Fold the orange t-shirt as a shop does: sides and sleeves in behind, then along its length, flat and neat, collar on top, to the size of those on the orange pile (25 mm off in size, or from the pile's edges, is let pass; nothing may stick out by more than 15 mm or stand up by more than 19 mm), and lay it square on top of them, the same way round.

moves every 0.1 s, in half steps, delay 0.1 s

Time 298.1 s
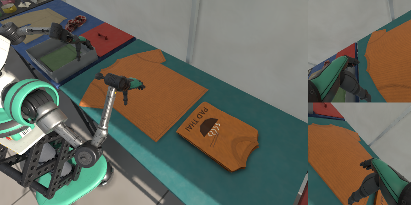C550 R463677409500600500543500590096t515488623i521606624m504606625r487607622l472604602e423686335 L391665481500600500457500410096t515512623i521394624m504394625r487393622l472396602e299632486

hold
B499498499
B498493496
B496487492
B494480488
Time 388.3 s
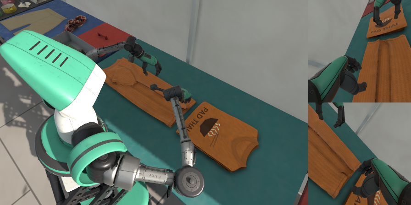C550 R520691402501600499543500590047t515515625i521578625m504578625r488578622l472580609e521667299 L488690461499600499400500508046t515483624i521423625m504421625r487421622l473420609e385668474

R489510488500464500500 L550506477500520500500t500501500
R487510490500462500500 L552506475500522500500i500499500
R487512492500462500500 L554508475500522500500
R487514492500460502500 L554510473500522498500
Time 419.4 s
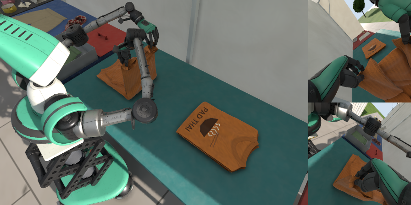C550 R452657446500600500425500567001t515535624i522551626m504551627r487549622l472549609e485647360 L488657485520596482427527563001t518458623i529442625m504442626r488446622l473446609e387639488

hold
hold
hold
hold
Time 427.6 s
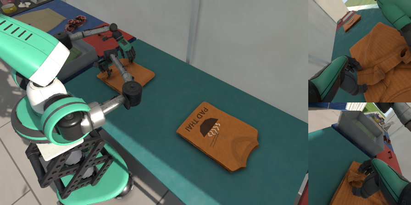C550 R407709487500600500425500566052t515513624i521580625m504580625r487581621l472583609e466665399 L442710525500600500425500567052t515487624i521420625m504419626r488419621l472417609e352658505

R498500500
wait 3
R498500500
hold
hold
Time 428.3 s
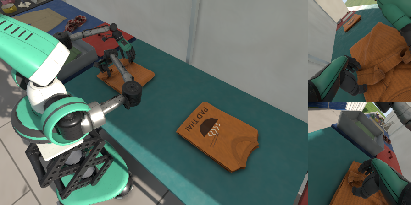C550 R407710487500600499425500567052t515513624i521580625m504580625r487581621l472583609e466665399 L442710525500600500425500567052t515487624i521420625m504419626r488419621l472417609e352658505

hold
R504500499504500503500 L501500494503500505500
R510500497507500507500 L501500490505500507500
R515500496509500509500 L504498484507500509500
R517500496511500512500 L504498482511500512500
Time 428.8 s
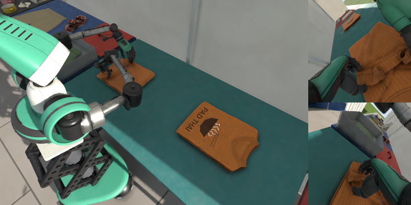C550 R408710487498600502425498566052t515513624i521580625m504580625r487581621l472583609e467666398 L442710524498600502425497567052t515487624i521420625m504419626r488419621l472417609e352658505

R519500497511500512500 L505500480512500514500
R521500497512500514500 L505500478512500514500
R521500497512500514500 L505500478510500514500
R521502497512500514500 L505500478510500514500
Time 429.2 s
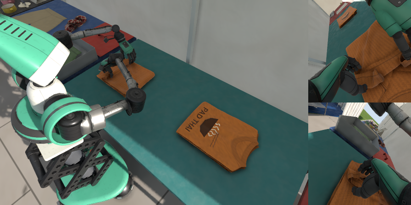C550 R411710487490599509426486566052t515513624i521580625m504580625r487581621l472583609e470671392 L442710521489599509426486566052t515487624i521420625m504419626r488419621l472417609e354656505

R519504497512500514500 L502502482512498514500
R519508497511500512500 L502504482511500512500
R517518496509500509500 L502516484509500509500e512492498
R512528500507500507500 L499526490507500509500
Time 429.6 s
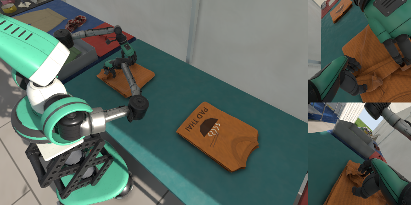C550 R415710487480596518428474564052t515513624i521580625m504580625r487581621l472583609e472676386 L443710517480597517428474564052t515487624i521420625m504419626r488419621l472417609e356654505

R499524506 L494522499
R488510512502500502500 L487510508
R480500515 L482502516
R480500515 L479500517
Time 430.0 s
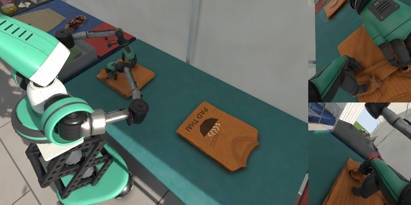C550 R415714488477595521429469563052t515513624i521580625m504580625r487581621l472583609e471680385 L442714517476595520429469563052t515487624i521420625m504419626r488419621l472417609e357654504

R482500516 L482500516
R484500514 L482500514
R484500514 L482500516
R482500516 L482498516
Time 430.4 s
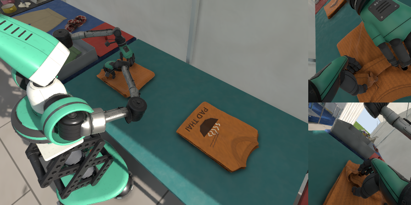C550 R412714491477595521429469563052t515513624i521580625m504580625r487581621l472583609e469681389 L438714520477595520429469563052t515487624i521420625m504419626r488419621l472417609e354654505

R480500515 L482498516
R480498515e491492519 L482500516
R482498514 L482500516
R482498516 L482500514
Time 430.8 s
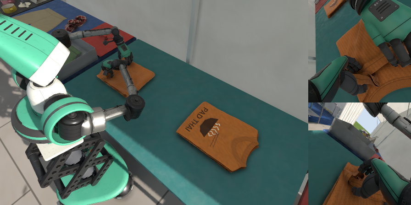C550 R408715494477595521429469563052t515513624i521580625m504580625r487581621l472583609e466680392 L434714523477595520429469563052t515487624i521420625m504419626r488419621l472417609e351654506

R482500516 L482498516e486492500
R482500516 L482500516
R482498514 L482498516
R482500514 L482500514
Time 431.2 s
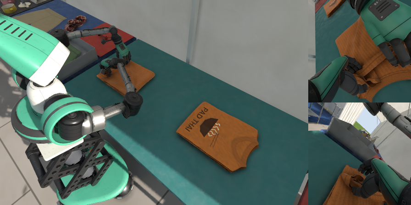C550 R404714498477595521429469563052t515513624i521580625m504580625r487581621l472583609e464679396 L430714527477595520429469563052t515487624i521420625m504419626r488419621l472417609e349654506

R482500516 L482498516
R482500514 L484500514
R487498508 L489500509
hold
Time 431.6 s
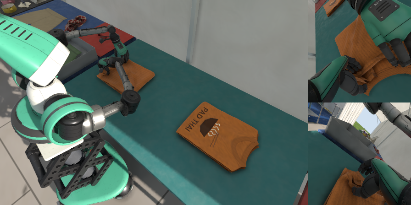C550 R400715501477595521429469563052t515513624i521580625m504580625r487581621l472583609e461679399 L427715530477595520429469563052t515487624i521420625m504419626r488419621l472417609e346654506

hold
hold
hold
R491500509 L491500509
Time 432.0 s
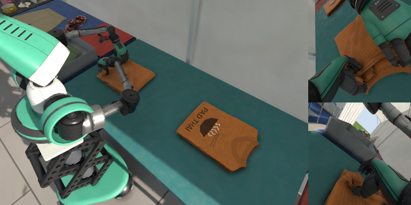C550 R400714501477595521429469563052t515513624i521580625m504580625r487581621l472583609e460679400 L426715530477595520429469563052t515487624i521420625m504419626r488419621l472417609e346654506

R482502516 L481500518
R475502521e483486524 L475500523502500500500
R475502521e486476526 L475502521
R477498523e484470526 L475502521
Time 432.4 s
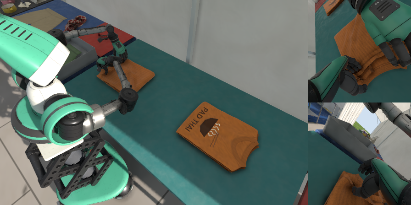C550 R397715503477595521429469563052t515513624i521580625m504580625r487581621l472583609e458678402 L423715533477595520429469563052t515487624i521420625m504419626r488419621l472417609e344654506

R475500523e480474526 L473500522
R472498524e474484527 L470498524
R473502522e470494524 L471500522
R477500521 L477500519
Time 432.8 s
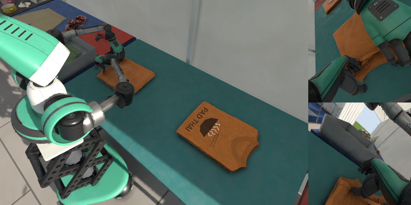C550 R392715508477595520429469563052t515513624i521580625m504580625r487581621l472583609e454673408 L418715537477595521429469563052t515487624i521420625m504419626r488419621l472417609e341655507

R484498514500500498500 L486498516498500498500
R489492507497500495500 L494494511497502495500
R494484501495500493500 L499486510495500493500
R494476497493500493500 L503476508493500493500
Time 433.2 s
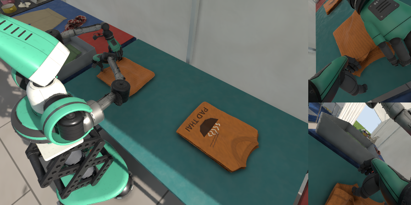C550 R388715511478596519429471563052t515513624i521580625m504580625r487581621l472583609e449672411 L415715541478596520429471564052t515487624i521420625m504419626r488419621l472417609e340655507

R495472493493500491500 L501472506493500493500
R495470493493500491500 L501472504493500491500
R495474493493500493500 L502474502493500491500
R497476492493500493500 L504478501493500491500
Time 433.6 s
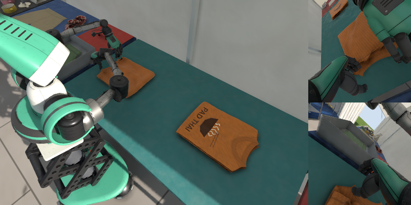C550 R387710510484598515427478565052t515513624i521580625m504580625r487581621l472583609e449666413 L415710542483597515427478565052t515487624i521420625m504419626r488419621l472417609e340654507

R501478490493500493500 L506480497493500493500
R506480487493500491500 L511482493493500493500
R508482485493500491500 L516480490493500493500
R513482482493500491500 L520482489493500491500
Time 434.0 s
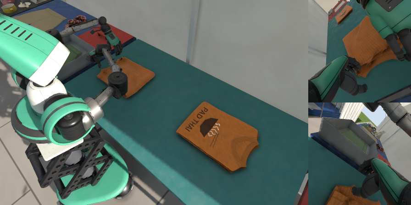C550 R387706508489599510426485566052t515513624i521580625m504580625r487581621l472583609e449662414 L417706542489599510426485566052t515487624i521420625m504419626r488419621l472417609e340654507

R515482480491500493500 L524482487493500491500
R519482478491500493500e515474494 L526484485493500491500e510494499
R521484477493500493500 L527486484493500493500
R524484475493500491500 L529486480493500493500
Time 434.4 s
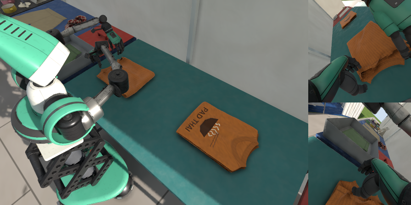C550 R391703504495600504425493566052t515513624i521580625m504580625r487581621l472583609e451657413 L422702539495600505426493566052t515487624i521420625m504419626r488419621l472417609e341654507

R522486475493500493500 L529488480493500493500
R517490482495500495500 L520492485495500493500
hold
hold
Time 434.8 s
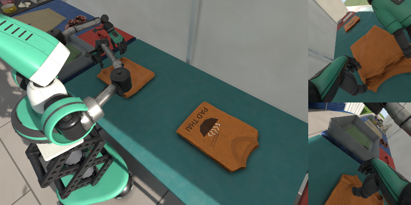C550 R395700499500600500425500566052t515513624i521580625m504580625r487581621l472583609e454654411 L427700535500600500425500567052t515487624i521420625m504419626r488419621l472417609e343654507

hold
hold
R503508494t500498500i500503500m500503500r500503500l500503500 L505506497t500503500i500498500m500498500r500497500l500497500
R506516489 L511514493
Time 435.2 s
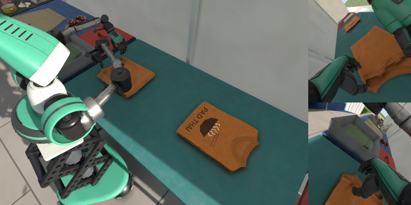C550 R396700499500600500425500566052t515513624i521580625m504580625r487581621l472583609e454653411 L427700535500600500425500567052t515487624i521420625m504419626r488419621l472417609e343654507

R510524485 L518522490i500498500
R510526483 L520526489
R513530480t500499500 L522530487
R513530480 L522530487
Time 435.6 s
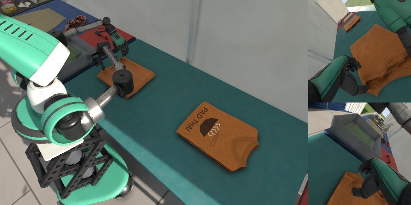C550 R397704497500600500425500566056t515512624i521583625m504583625r487583621l472586609e457656409 L430704533500600500425500567057t515489624i521418625m504418626r488417621l472414609e345656506

R513530480e519508482 L522528489
R513528482e516506484 L520528489
R510524483e514506486 L518526488
R508520487 L514520490
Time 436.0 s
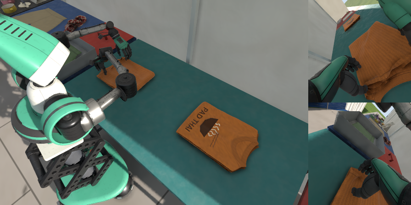C550 R400710493500600500425500566057t515511624i521583625m504583625r487583621l472586609e461658405 L435710531500600500425500567057t515489624i521418625m504418626r488416621l472414609e348658506

R505512491 L509510495
R503504496
hold
hold
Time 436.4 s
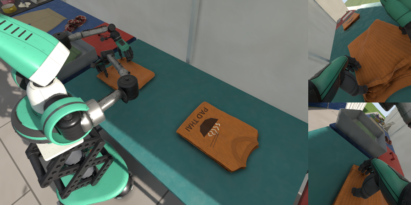C550 R401713491500600500425500566057t515511624i521583625m504583625r487583621l472586609e462659404 L437713530500600500425500567057t515489624i521418625m504418626r488416621l472414609e350659506

L498498500500498502500
L500500498
R502502498 L502502498
R505506497 L505506497
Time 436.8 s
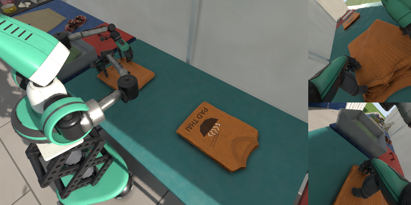C550 R401713491500600500425500566057t515511624i521583625m504583625r487583621l472586609e462659404 L437713530499600500425500566057t515489624i521418625m504418626r488416621l472414609e350659506

R505510495 L505510497
R503512494 L505512497
R503512496 L502510498
R502510500 L500510500
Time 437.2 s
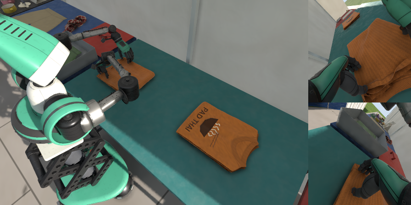C550 R402715490500600500425500566057t515511624i521583625m504583625r487583621l472586609e463660403 L437716529499600500425499566057t515489624i521418625m504418626r488416621l472414609e351660505

R500510500 L500510500
R500512500 L500512500
R500512498 L500512500
R500512500 L500512500
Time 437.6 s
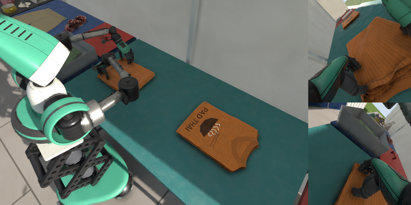C550 R402718490500600500425500566057t515511624i521583625m504583625r487583621l472586609e463661403 L437718529499600500425500566057t515489624i521418625m504418626r488416621l472414609e351661505

R500512500 L500512498
R500512500 L500512498
R500512498 L498512500
R500500500 L500500500m500499500
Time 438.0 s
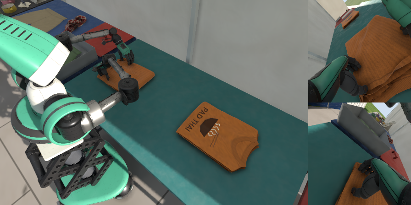C550 R402720490500600500425500566057t515511624i521583625m504583625r487583621l472586609e463662403 L438720529500600500425500566057t515490624i521417625m504418625r488416621l472414609e351662505

Rm499500500
Ri501500500 Lt500499500
Lm500499500
hold
Li500499501
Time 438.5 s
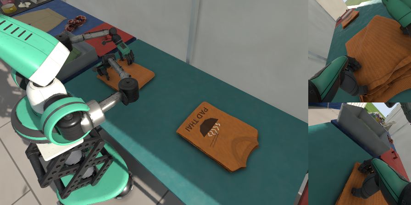C550 R402720490500600500425500566057t515511624i521583625m504583625r487583621l472586609e463663403 L438720529500600500425500566057t515490624i521417625m504417625r488416621l472414609e351662505

Rm500500501 Lm500499500
hold
R500502500 L498502500m500499500
R500504500 L498504500t501499500
R500506500 L500506500i500499499
R500506500 L500508500
R502506500 Li500500499
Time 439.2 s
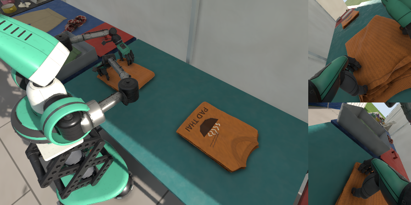C550 R402720490500600500425500566057t515511624i521583625m504583626r487583621l472586609e463663403 L437720529500600500425500566057t515489624i521417626m504417625r488416621l472414609e351662505

R502508500i499500501m501501500
L500506500m500499501
hold
Rm500501500
Rt500500501 Li500500501
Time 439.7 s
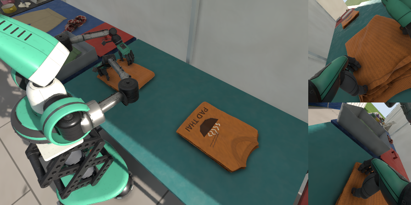C550 R402720490499600500425499566057t515510625i521583626m504583625r487583621l472586609e463663403 L437720529500600500425500566057t515489624i521417625m504417625r488416621l472414609e351662505

hold
Rt500504500i500499499m500497500r500497500l500496500 Lt500496500i500504500m500503500r500503500l500504500
R502508498i500496499m500495500r500495500l500494500 L502508498t500495500i500505500m500505500r500505500l500506500
R505508497t500503499r500495500 L505510497m500505500
R507508495t500504500i500495500m500495500r500495500l500495500 L505510497t500495500i500505500m500505500r500505500l500505500
R509508495t500505500i500495500m500495500r500495500l500494500 L503510496i500505500m500505500r500505500l500506500
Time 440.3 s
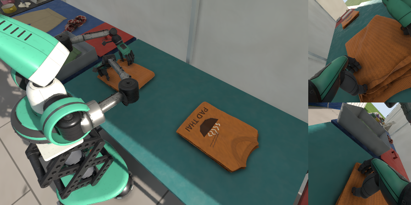C550 R402720490500600501425499566053t515513624i521580625m504580625r487579622l472580609e463663403 L438720529500600500425500566051t515487624i521421625m504421625r488421622l472420609e352662505

R509508495t500505500r500495500l500494500 L505510497i500505500m500505500r500505500l500506500
R507508495t500504500i500495500m500495500r500495500l500494500 L505510497t500495500i500505500m500505500r500505500l500505500
R507510495t500504500i500495500r500495500l500495500 L505510497i500505500m500505500r500505500l500505500
R507510495t500504500m500495500r500495500l500494500 L505510497t500495500i500505500m500504500r500505500l500505500
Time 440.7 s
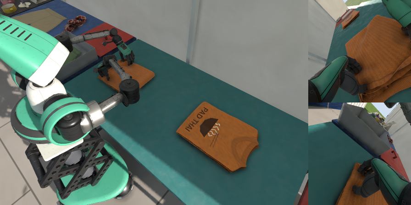C550 R403720489500600501425499566044t515517624i521577625m504576625r487573622l472573609e464663402 L439720528500600500425500566045t515486625i521426625m504426625r488427622l472427609e352662505

R509508493t500504500i500495500m500495500r500495500l500495500 L505510497t500494500i500505500m500504500r500505500l500505500
R509510493t500505500r500495500l501495500 L505510497i500505500m500504501r500505500l500505500
R509510495t501505500i500495500m500495500r500495500l501495500 L505510497t500493500i500505500m500504501r500505500l500505500
R509510495t500504500i500495500m500495500r500495500l500495500 L505510497t500493499i500505500m500505500r500505500l500505500
